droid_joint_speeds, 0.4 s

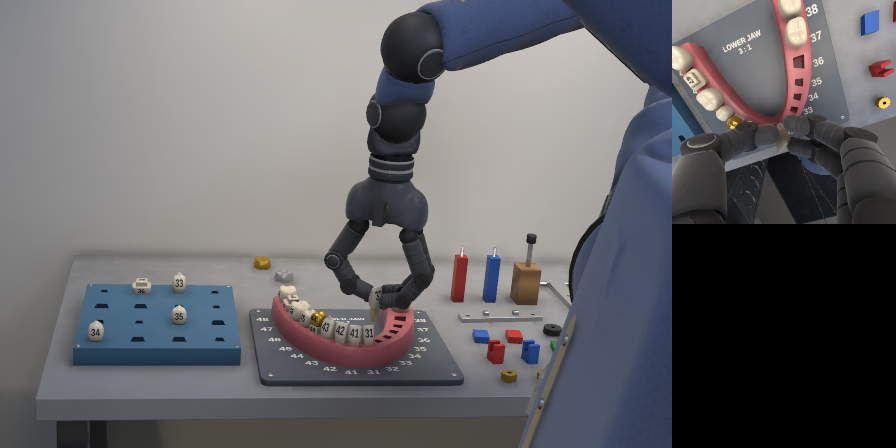R joints 9 121 -11 138 -66 19 -44, 417 -530 897, 2 0 -100, -100 -2 -2, 6, tips 0 -17 158, 15 8 159, -15 15 160. Torso joints 511. Base. Camera 95 777 1420, 27 -92 -30, -95 -31 7

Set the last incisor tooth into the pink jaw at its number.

[0.00, -0.07, -0.09, 0.03, 0.01, -0.11, -0.04, 1.00, 0.000, 0.000, 0.000, 0.000, 0.000, 0.000, 0.000, 0.000, 0.000, 0.000, 0.000, 0.000, 0.000]
